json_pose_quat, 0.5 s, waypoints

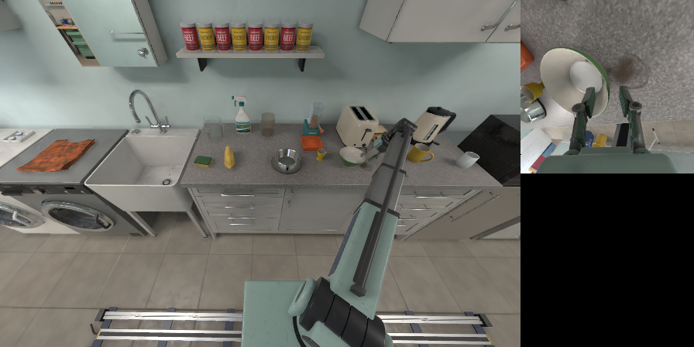R 783 -441 78, 14 29 -95, -41 -85 -32, 40. Base. Head 0 48. Camera 34 171 761, 67 1 -74, 1 -100 0
{"arm": {"position": [0.783, -0.441, 0.078], "rotation": [0.160, -0.962, 0.220, -0.036], "gripper": 0.040}, "base": [0.000, 0.000, 0.000], "head": [0.008, 0.838]}

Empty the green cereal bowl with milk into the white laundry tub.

{"arm": {"position": [0.786, -0.438, 0.065]}}
